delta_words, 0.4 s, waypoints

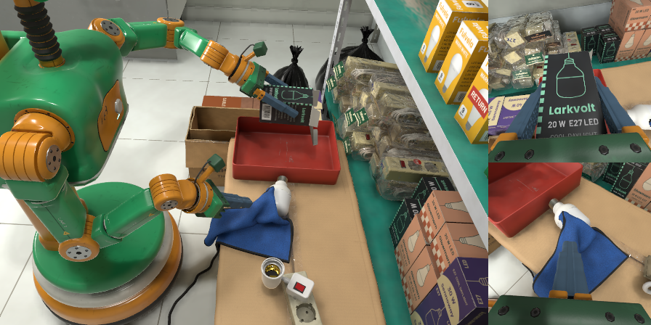R 15 675 527, 65 64 41, 53 -1 -85, 0. L 133 570 761, 85 51 -11, -13 0 -99, 67. Camera 1076, 1 72 70, 100 -2 0

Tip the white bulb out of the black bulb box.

R right 0 open 1 L left 7 down 63 away 26 ccw 4 tipright 5 close 2
